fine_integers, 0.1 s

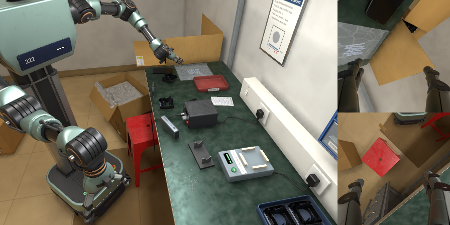R 654 -238 157, 0 0 -100, 0 100 0, 126, tips 0 -75 146, 12 74 147, -12 74 147. L 249 745 150, -20 88 -42, -84 6 53, 126, tips 0 75 145, 12 -74 147, -12 -74 147. Camera 1005 -404 773, -44 63 -64, 82 57 -1
65369,-23847,15712,-5,31390,27,12610,0,-7487,14559,1151,7361,14675,-1152,7361,14675,24883,74473,14991,-13101,19772,14156,12610,0,7507,14548,1152,-7403,14657,-1151,-7403,14657

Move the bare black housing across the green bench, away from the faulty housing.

65354,-23841,15688,-3,31404,15,12610,0,-7487,14560,1151,7360,14675,-1151,7360,14675,24550,73596,13480,-13208,22451,14057,12610,0,7515,14544,1152,-7410,14652,-1152,-7410,14652
